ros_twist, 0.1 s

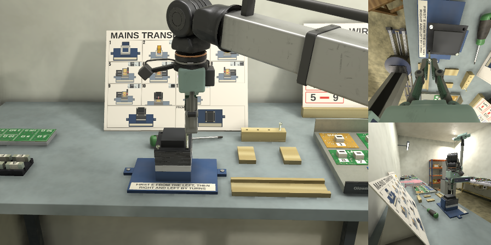R 601 -493 147, 0 0 -100, 10 -99 0, 8. Base. Camera 566 285 505, 6 -91 -41, -100 -6 -2

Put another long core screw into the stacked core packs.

twist: {linear: {x: 0.000, y: -0.001, z: -0.022}, angular: {x: 0.00, y: 0.00, z: 0.00}}
gripper: {position: 0.000}
cmd_vel: {linear: {x: 0.000, y: 0.000}, angular: {z: 0.00}}
